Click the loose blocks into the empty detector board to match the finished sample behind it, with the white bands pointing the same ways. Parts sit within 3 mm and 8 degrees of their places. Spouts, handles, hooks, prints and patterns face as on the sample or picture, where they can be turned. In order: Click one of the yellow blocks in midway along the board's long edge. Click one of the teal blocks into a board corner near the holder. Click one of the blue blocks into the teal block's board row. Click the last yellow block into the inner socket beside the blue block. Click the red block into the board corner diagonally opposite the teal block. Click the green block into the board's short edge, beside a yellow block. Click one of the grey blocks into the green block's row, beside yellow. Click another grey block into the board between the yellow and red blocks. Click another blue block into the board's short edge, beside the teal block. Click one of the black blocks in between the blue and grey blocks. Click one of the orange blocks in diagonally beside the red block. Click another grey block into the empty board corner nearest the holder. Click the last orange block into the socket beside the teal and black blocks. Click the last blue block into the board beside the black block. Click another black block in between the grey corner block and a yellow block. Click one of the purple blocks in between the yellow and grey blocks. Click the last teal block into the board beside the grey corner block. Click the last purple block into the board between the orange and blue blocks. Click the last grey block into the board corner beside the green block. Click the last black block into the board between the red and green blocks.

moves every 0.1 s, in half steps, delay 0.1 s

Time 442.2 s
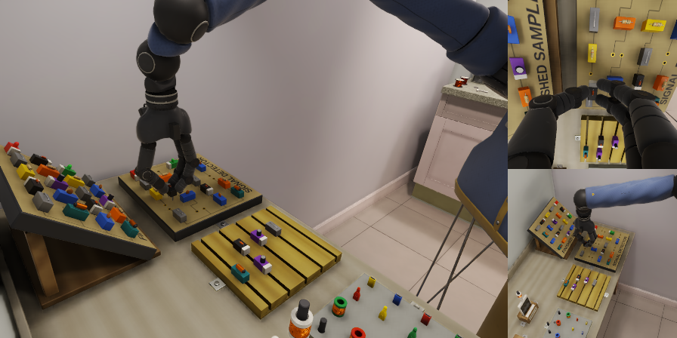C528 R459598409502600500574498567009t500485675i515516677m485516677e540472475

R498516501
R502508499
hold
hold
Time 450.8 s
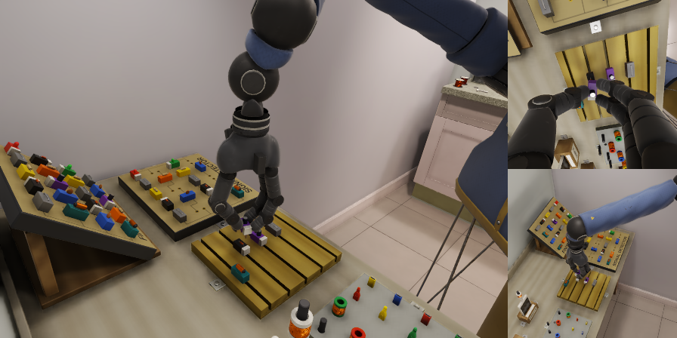C528 R500595380500600499593500537009t500484675i515515677m485516677e539474477

R428498587502562499500
R429498586502562499500e503516546
R428498588500562500500e510494533
R428498588502562499500e507498528
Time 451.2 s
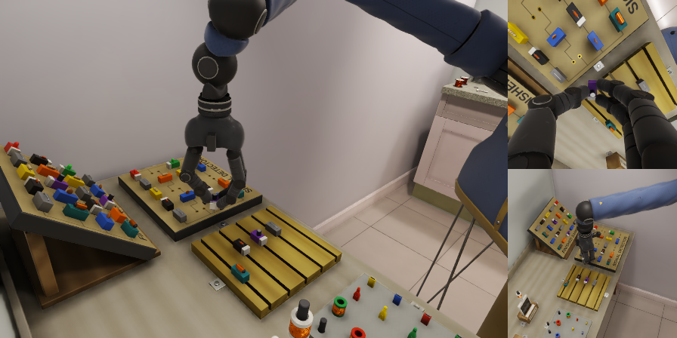C528 R484595398501600499600499491009t500484675i515515677m485516677e539479489

R428496587502562499500e499520530
R430500583502562499500e496530527
R435504578503558501500
R447512563503548501500
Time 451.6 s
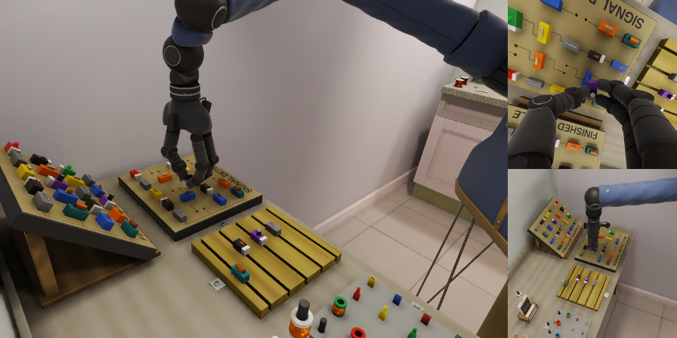C528 R467595418502600498585497447009t500484675i515515677m485516677e540481496

R466520540501534502500
R485520519501518502500
R496516505
R501510497
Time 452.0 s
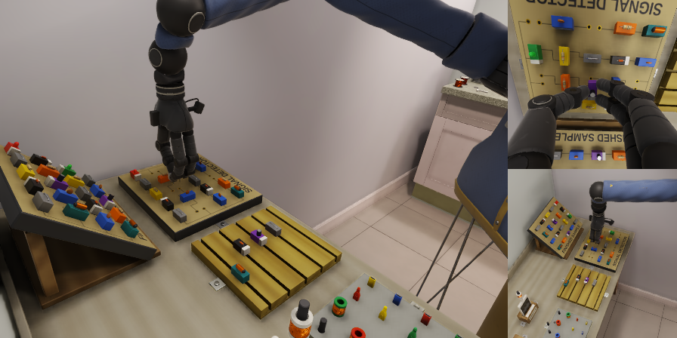C528 R459600428502600498567497426009t500484675i515515677m485516677e539486499

R503504496
hold
hold
R500504500499500498500
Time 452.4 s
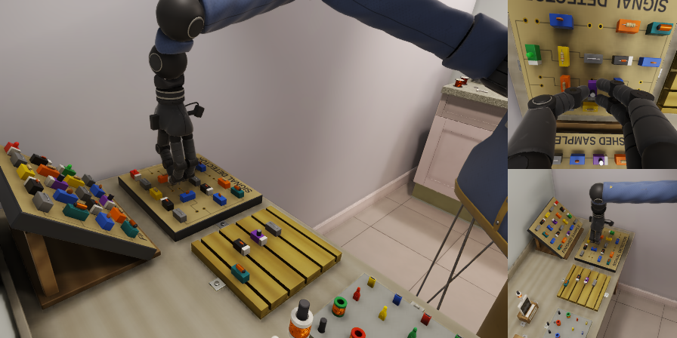C528 R459601428501600498567498426009t500484675i515515677m485516677e538488499

R500512500t500536479m500469484
R502512499499500498500
R502508499
R502506499
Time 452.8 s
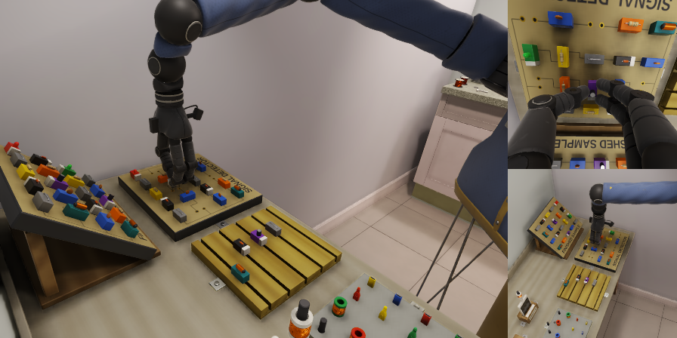C528 R458604428503600498567496426009t500484675i515515677m485516677e538489499

R504508498
hold
hold
hold
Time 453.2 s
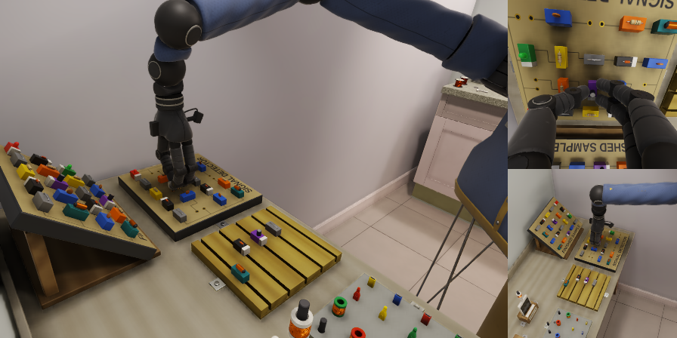C528 R459605428503600497567496426009t500484675i515515677m485516677e538490500

R502508499
R502518499
R502524499
R503524501
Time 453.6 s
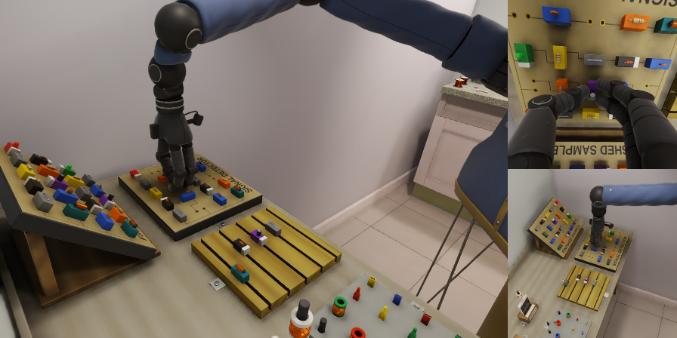C528 R459607428503600497567496426009t500484675i515515677m485516677e537492500

R503530501t500536478m500471485
R504532503
R505534502
R504532500e496512497
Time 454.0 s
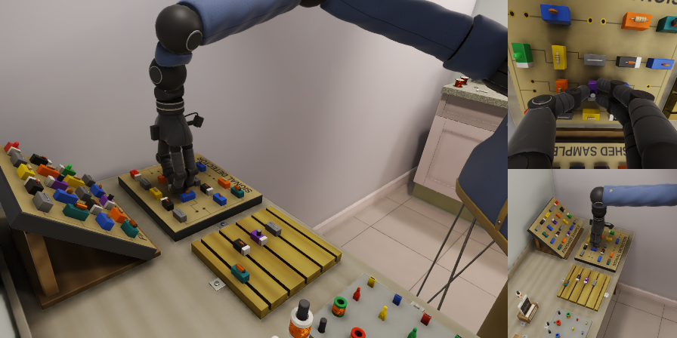C528 R458608428502600497567496426009t500485674i515515677m485516676e537493500

R504520500e496510497
R504506498e498504496
R504500498
R504494498
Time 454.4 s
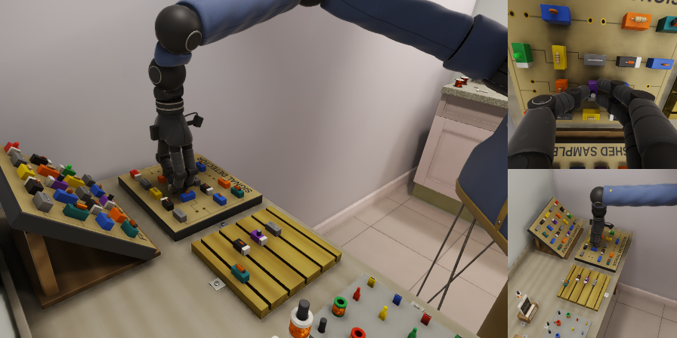C528 R458608428503600497567496426009t500485674i515516677m485516676e537492499

hold
hold
Rt500528485i500476489m500477490
R502496499t500510496i500491497m500492497
Rt500499500i500501500m500501500
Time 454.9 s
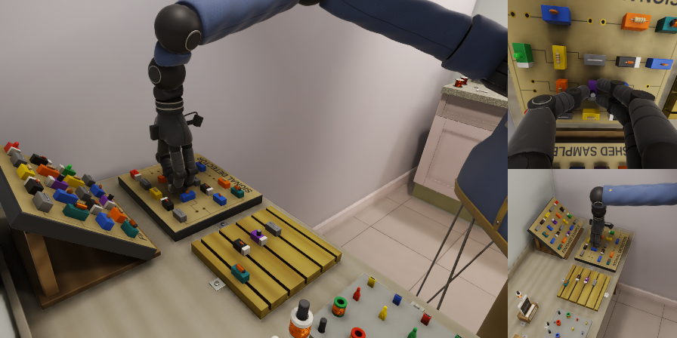C528 R458607428503600497567496426009t500484675i515516677m485516677e537491499

R502494499t500498500i500502500m500502500
R502486499
R502476499
R503466496
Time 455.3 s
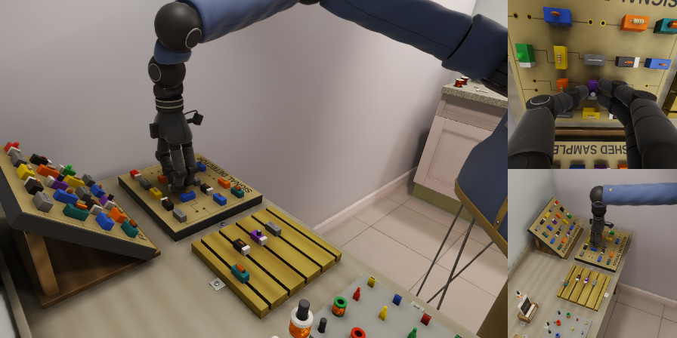C528 R458606428503600498567496426014t500482675i515518678m485519677e537491499

R505462493500502500500t500499500i500502500m500501500
R513468478500510500500t500497501e503476485
R525478460500520500500t500496502i500503501m500502501e503470476
R540488434502536499500m500502501e497488472
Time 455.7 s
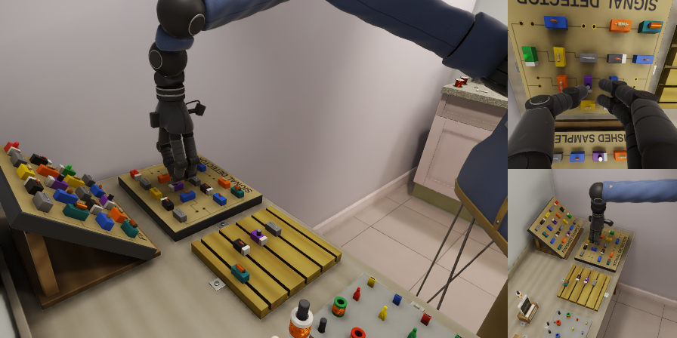C528 R460599426502600497563496422017t500480675i515520678m485519677e539486499

R556496413504552498500
R561500404504560498500t500499500
R562500398502564499500
R562498398503564501500e485512454
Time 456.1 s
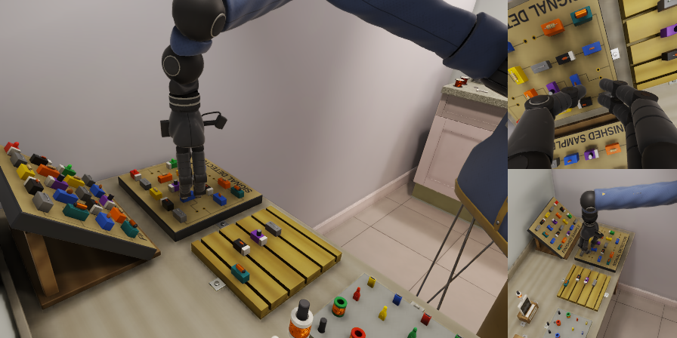C528 R472599407502600498528498404021t500478677i515521678m485521678e537485493

R560496402503562501500e492488441
R561498404502562499500e493488438
R561498404500562500500e496484435
R562500401500564500500e494492431
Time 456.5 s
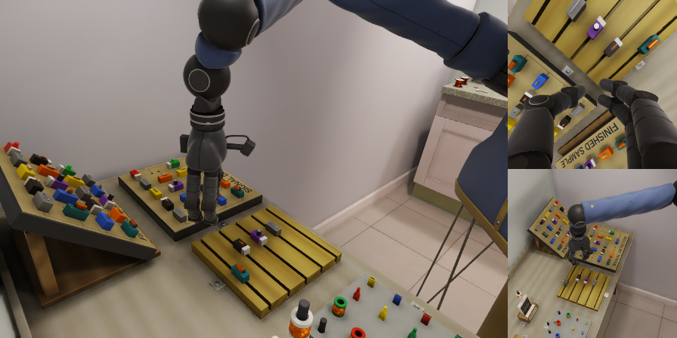C528 R485599386501600500481500402021t500477676i515521678m485521678e535484481

R562502401500564500500e497488423
R556506408500560500500e495500428
R550506418501556502500e501492432
R535508446500540500500e502492452
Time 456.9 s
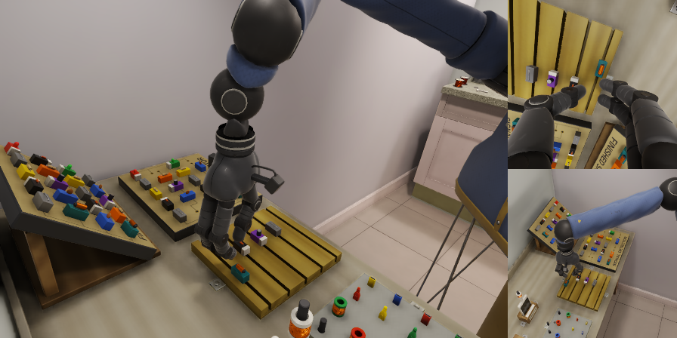C528 R498600366500600500439500420021t500477676i515521678m485521678e535481465

R520506469500522500500e501500475
R508504489500510500500
hold
hold
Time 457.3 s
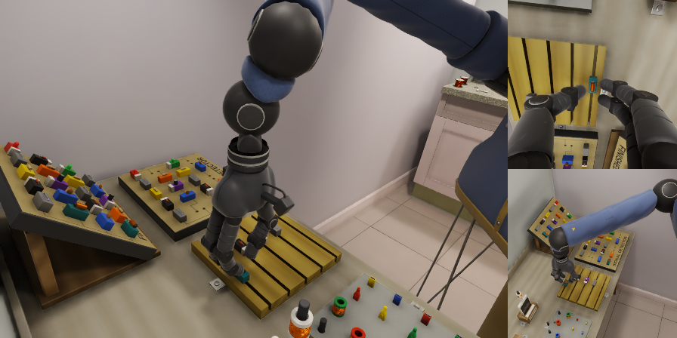C528 R501601360500600501428501431021t500477676i515521678m485521678e536480458

hold
R504506498498502501500
R504514498500506500500
R502522499
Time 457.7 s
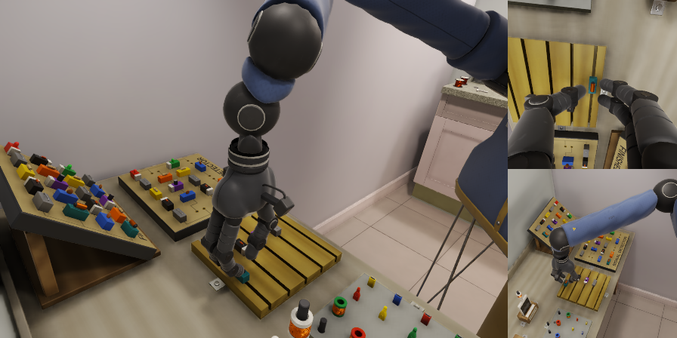C528 R501602360500600500427500432021t500477676i515521678m485521678e535480458

R501524497500502500500
R502522499
R502516499
hold
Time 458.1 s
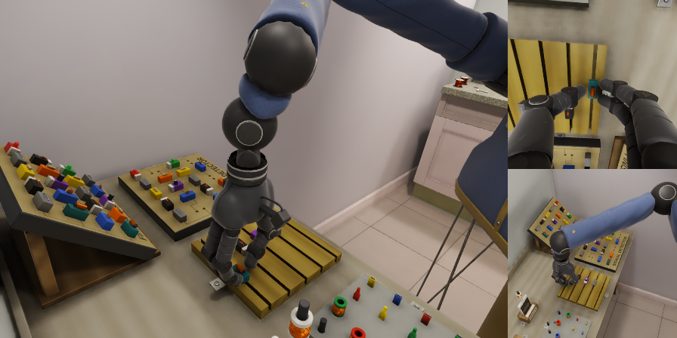C528 R501607360500600501426501433021t500477676i515521678m485521678e534484458

hold
hold
Rt500505500i500494500m500495500
hold
Rt500505500i500494499m500495500
